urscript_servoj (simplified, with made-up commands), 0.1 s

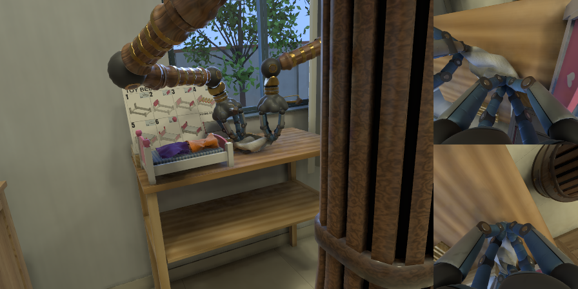R joints 41 83 -112 109 76 -72 -28, 606 -144 830, 0 0 -100, -18 98 0, 4, tips 0 -9 179, 8 2 179, 1 14 179, -10 -1 179. L joints 32 69 -96 92 79 -68 13, 683 -15 834, -1 -34 -94, -69 68 -24, 4, tips 0 12 180, 11 3 180, -2 -11 181, -12 -2 182. Torso joints 343. Base. Camera -446 514 1144, 90 -34 -26, -37 -92 -8
right: servoj([0.7090, 1.4542, -1.9503, 1.9015, 1.3219, -1.2588, -0.4945])
right: rq_move(250)
right: set_thumb([0.000, -0.009, 0.179])
right: set_index([0.008, 0.002, 0.179])
right: set_middle([0.001, 0.014, 0.179])
right: set_ring([-0.010, -0.001, 0.179])
left: servoj([0.5599, 1.1964, -1.6753, 1.6041, 1.3751, -1.1815, 0.2202])
left: rq_move(250)
left: set_thumb([0.000, 0.012, 0.180])
left: set_index([0.011, 0.003, 0.180])
left: set_middle([-0.002, -0.011, 0.181])
left: set_ring([-0.012, -0.002, 0.182])
set_torso([0.343])
set_base([0.000, 0.000, 0.0000])

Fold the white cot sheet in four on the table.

right: servoj([0.7118, 1.4581, -1.9460, 1.9026, 1.3270, -1.2615, -0.4983])
right: rq_move(255)
right: set_thumb([0.000, 0.011, 0.166])
right: set_index([-0.021, 0.000, 0.157])
right: set_middle([0.000, -0.017, 0.159])
right: set_ring([0.019, 0.000, 0.157])
left: servoj([0.5594, 1.1992, -1.6718, 1.6074, 1.3767, -1.1853, 0.2234])
left: rq_move(255)
left: set_thumb([0.000, 0.000, 0.173])
left: set_index([-0.005, 0.000, 0.171])
left: set_middle([0.000, 0.007, 0.170])
left: set_ring([0.009, 0.000, 0.170])
set_base([0.000, 0.000, -0.0002])
